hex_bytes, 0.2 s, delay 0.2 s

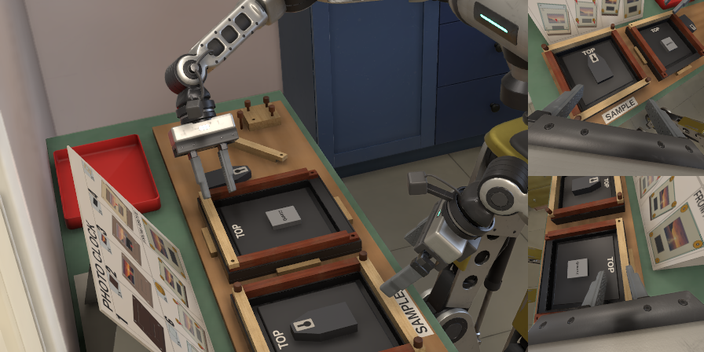R -146 853 1264, 22 78 -58, -93 -1 -36, 35. L 137 812 986, -59 77 26, 41 0 91, 110. Base. Camera 955, -4 55 83, 100 8 0

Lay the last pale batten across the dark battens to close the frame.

6766CB6E58A578C706AE1800800800800800800000800800800
